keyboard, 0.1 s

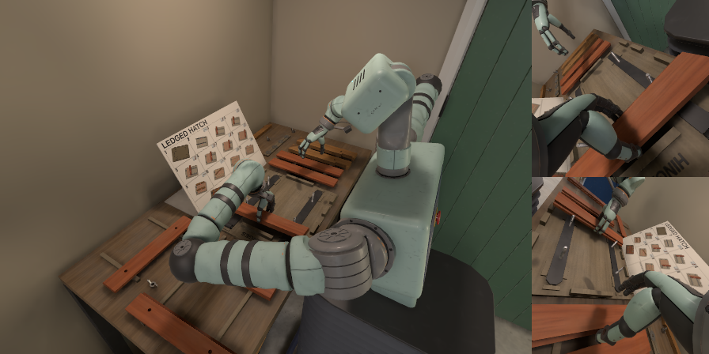R 191 592 945, 0 100 0, -95 0 -31, 70, tips 12 -2 104, 18 80 105, 3 81 105. L 4 656 665, -8 97 -24, -52 -24 -82, 53, tips 13 -7 105, 18 -72 106, 3 -72 105. Base. Camera 713, 1 60 80, 100 -1 0

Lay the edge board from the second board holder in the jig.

L> a1 f1 s1 x15
